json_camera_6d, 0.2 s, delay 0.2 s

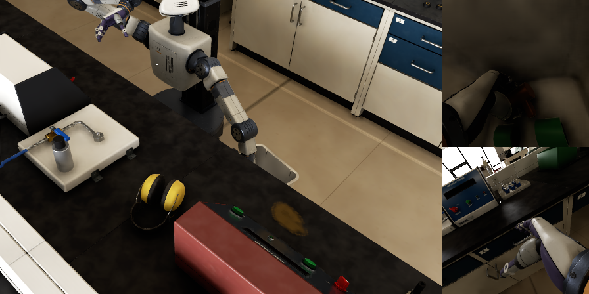R -473 -486 2012, 15 96 -23, -98 12 -15, 96, tips 15 -12 123, 21 106 124, 4 106 125, -13 107 122, -28 104 102. L 196 287 2471, 0 74 67, -40 62 -68, 33, tips 11 -22 124, 22 -69 125, 3 -70 126, -13 -68 121, -28 -88 110. Camera 1939, 6 -72 -70
{"right": {"position": [-0.473, -0.486, 2.012], "rotation": [0.119, -0.252, -0.960, -0.982, 0.116, -0.152], "gripper": 0.096, "thumb": [0.015, -0.012, 0.123], "index": [0.021, 0.106, 0.124], "middle": [0.004, 0.106, 0.125], "ring": [-0.013, 0.107, 0.122], "little": [-0.028, 0.104, 0.102]}, "left": {"position": [0.196, 0.287, 2.471], "rotation": [0.918, 0.266, -0.296, -0.397, 0.620, -0.676], "gripper": 0.033, "thumb": [0.011, -0.022, 0.124], "index": [0.022, -0.069, 0.125], "middle": [0.003, -0.070, 0.126], "ring": [-0.013, -0.068, 0.121], "little": [-0.028, -0.088, 0.110]}}

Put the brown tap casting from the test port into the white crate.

{"right": {"position": [-0.473, -0.486, 2.012], "rotation": [0.119, -0.254, -0.960, -0.981, 0.116, -0.152], "gripper": 0.096, "thumb": [0.015, -0.012, 0.123], "index": [0.021, 0.106, 0.124], "middle": [0.004, 0.106, 0.125], "ring": [-0.013, 0.107, 0.122], "little": [-0.028, 0.104, 0.102]}, "left": {"position": [0.196, 0.287, 2.471], "rotation": [0.918, 0.265, -0.296, -0.397, 0.621, -0.676], "gripper": 0.049, "thumb": [0.011, -0.011, 0.124], "index": [0.022, -0.081, 0.126], "middle": [0.003, -0.082, 0.126], "ring": [-0.014, -0.080, 0.121], "little": [-0.027, -0.094, 0.107]}}
